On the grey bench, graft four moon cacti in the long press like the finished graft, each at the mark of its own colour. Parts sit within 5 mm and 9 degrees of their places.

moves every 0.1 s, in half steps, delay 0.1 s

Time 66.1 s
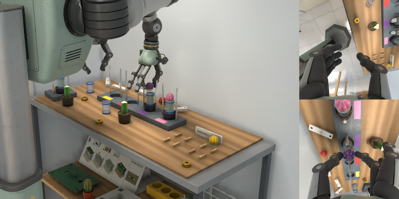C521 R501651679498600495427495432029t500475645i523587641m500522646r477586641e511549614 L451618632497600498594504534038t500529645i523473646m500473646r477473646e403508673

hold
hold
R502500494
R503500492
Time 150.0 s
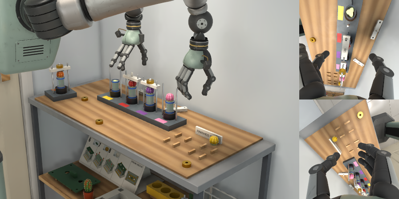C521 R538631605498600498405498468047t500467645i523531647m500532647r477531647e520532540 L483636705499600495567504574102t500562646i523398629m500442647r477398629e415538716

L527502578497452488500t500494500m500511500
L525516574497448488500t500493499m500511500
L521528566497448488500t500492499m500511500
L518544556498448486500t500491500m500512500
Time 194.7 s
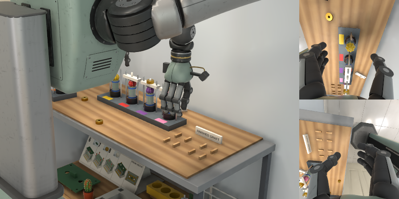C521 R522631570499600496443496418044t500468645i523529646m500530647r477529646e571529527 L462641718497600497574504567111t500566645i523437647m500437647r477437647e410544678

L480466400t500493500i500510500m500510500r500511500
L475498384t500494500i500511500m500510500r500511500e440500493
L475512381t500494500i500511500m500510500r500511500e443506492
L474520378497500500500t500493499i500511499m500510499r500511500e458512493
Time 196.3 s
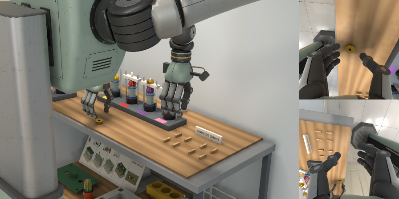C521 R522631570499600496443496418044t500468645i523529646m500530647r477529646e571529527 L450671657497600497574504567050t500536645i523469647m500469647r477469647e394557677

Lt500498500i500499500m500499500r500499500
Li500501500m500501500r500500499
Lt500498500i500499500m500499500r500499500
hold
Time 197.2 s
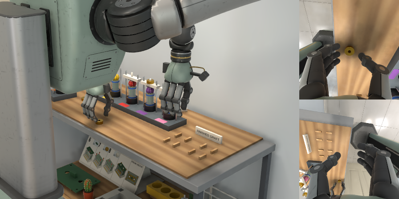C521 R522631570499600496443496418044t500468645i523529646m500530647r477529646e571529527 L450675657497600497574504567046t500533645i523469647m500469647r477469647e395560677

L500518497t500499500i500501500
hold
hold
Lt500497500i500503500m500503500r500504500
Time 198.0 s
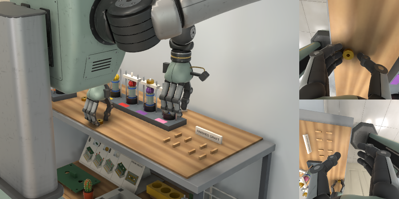C521 R522631570499600496443496418044t500468645i523529646m500530647r477529646e571529527 L451679657498600497574503568035t500529645i523476647m500476647r477476647e396562677

Lt500494500i500505500m500497500r500505500
Lt500497499i500501500m500501500r500501500
Lt500492497i500502499m500506499r500502499
Lt500486495i500505498m500510498r500504498
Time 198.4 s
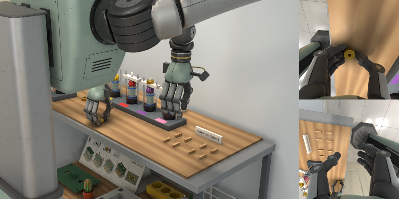C521 R522631570499600496443496418044t500468645i523529646m500530647r477529646e571529527 L451679657498600497574503568030t500525646i523482647m500477647r477482647e396562677

Lt500484495i500506498m500509498r500506498
Lm500509498
Lt500488496m500511497
Li500502499m500513496
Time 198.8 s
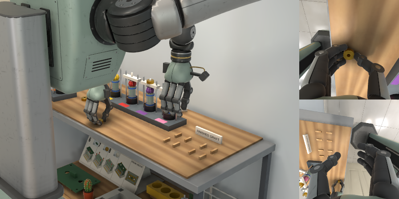C521 R522631570499600496443496418044t500468645i523529646m500530647r477529646e571529527 L451679657498600497574504568024t500520644i523487645m500478647r477486645e396562677

hold
Li500501500
L498484499
L502456501
L514426518
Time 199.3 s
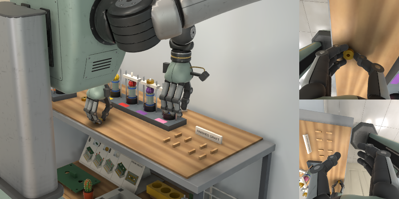C521 R522631570499600496443496418044t500468645i523529646m500530647r477529646e571529527 L451677657497600497574504567024t500519644i523489644m500478647r477487645e396562677

L530408540
L545406559e516452505
L556412572e534456505
L561416581e544458505
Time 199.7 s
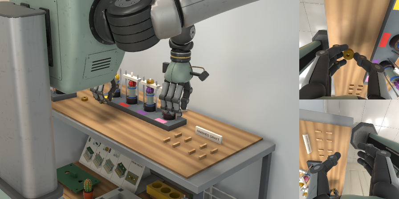C521 R521631570499600496443497418044t500468645i523529646m500530647r477529646e571529527 L458658667498600497574504567024t500519644i523489644m500478647r477487645e395553677

L563422583497500500500t500490497i500501500m500515496r500501500
L563426583e562456501
L565428584e574450498
L560442580e575464497
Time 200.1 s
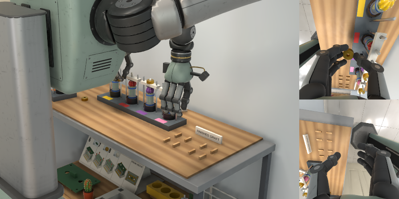C521 R522631570499600496443496418044t500468645i523529646m500530647r477529646e571529527 L472642686498600495574505567024t500519644i523490644m500477648r477488645e405544678

L551468566t500490497m500517495r500501500e571484496
L533494543
L514512518
L500514503t500491497m500515495
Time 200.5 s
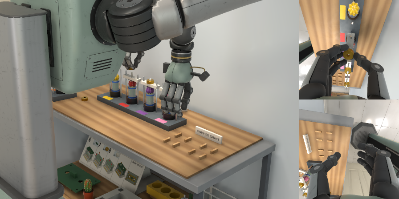C521 R522631570499600496443496418044t500468645i523529646m500530647r477529646e571529527 L482637699497600495574506567024t500519644i523490644m500478648r477489645e418539677

Lt500492497m500513496r500499500
L498500496t500493498i500499501
hold
Lm500514495
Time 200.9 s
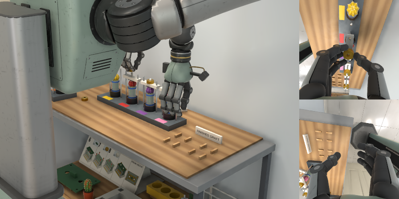C521 R521631570499600496443497418044t500468645i523529646m500530647r477529646e571529527 L481639699497600495574505567024t500519645i523489645m500478648r477488645e419540677

Lt500493498m500513496
Lt500494498i500499500m500512496r500499500
L500498497493500502500m500511497
L500502500486500502500t500494498
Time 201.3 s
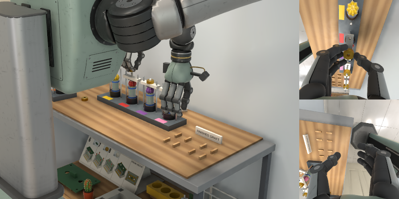C521 R522631570499600496443496418044t500468645i523529646m500530647r477529646e571529527 L482639699497600495574506567024t500520645i523488645m500478647r477488645e419541677

L501506498m500513496
L500508497497500500500t500493498m500514496
L500508497t500492497i500501499
L498508496r500501500
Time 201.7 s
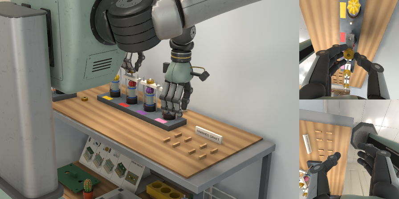C521 R522631570499600496443496418044t500468645i523529646m500530647r477529646e571529527 L482641699496599489574510567024t500520645i523488645m500478647r477487645e422542677

L498508496i500501500
L500508497t500491497m500514495
L501508498m500515495
L500510497
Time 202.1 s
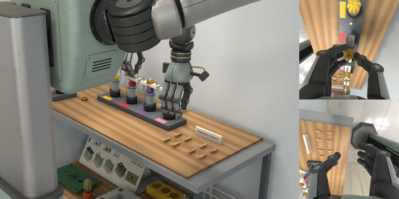C521 R522631570499600496443496418044t500468645i523529646m500530647r477529646e571529527 L482643699496599489574510567024t500520645i523489645m500478647r477488645e422543677

L498510496m500514495
Lt500492498m500513496
Lt500493498
Li500499500r500499500
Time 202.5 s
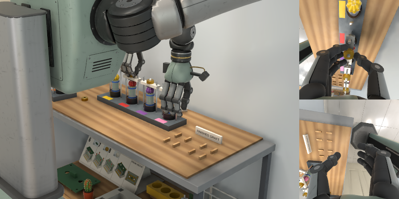C521 R522631570499600496443496418044t500468645i523529646m500530647r477529646e571529527 L482645699496599489574510567024t500520645i523489645m500478647r477488645e423544677

hold
Lt500494498m500510497
Lt500498499m500504499
L500498497t500501500m500499500
hold
Lt500501500i500499500m500499500r500499500
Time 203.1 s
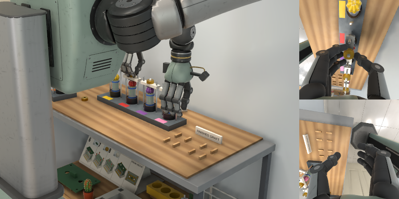C521 R522631570499600496443496418044t500468645i523529646m500530647r477529646e571529527 L482645699496599489574510567026t500521645i523488645m500477648r477487645e423544677

Lt500501500
Lt500503500i500497500m500498500r500497500
L498496499t500506500i500491501m500495500r500491501
L500492497t500509500i500486501m500492499r500487501
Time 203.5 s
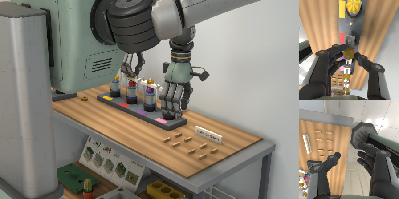C521 R522631570499600496443496418044t500468645i523529646m500530647r477529646e571529527 L482645699496599489574510567029t500523645i523487645m500476648r477486645e423544677

L506470495i500487501m500494499r500488501
L522452491500498500500i500491501m500498499r500492501
L558460483502482501500t500502500r500495501
L596480472503462502500e588492479
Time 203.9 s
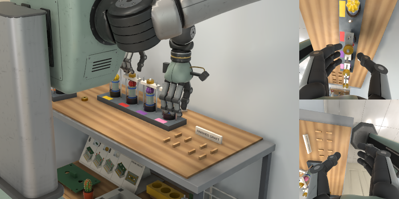C521 R522631570499600496443496418044t500468645i523529646m500530647r477529646e571529527 L484640699497599489573510567043t500531645i523473646m500469647r477473646e424542677

L617506468503444502500i500498500e607504471
L618522469506432502500i500499500
L610542470506426502500
L600556473506426502500
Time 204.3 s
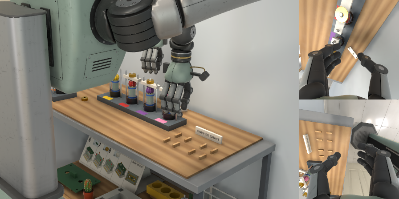C521 R522631570499600496443496418044t500468645i523529646m500530647r477529646e571529527 L507640693498600491542509590043t500531645i523471647m500470647r477471647e444543671

L582576477506432502500
L566594479507440500500
L540592487506462499500
L518582493503484500500
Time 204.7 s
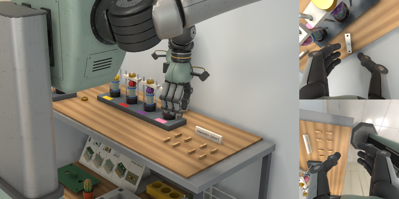C521 R522631570499600496443497418044t500468645i523529646m500530647r477529646e571529527 L526657689500600495492505600043t500531645i523471647m500470647r477471647e464558660

L504556498
L498530499501498498500
L496512499
hold
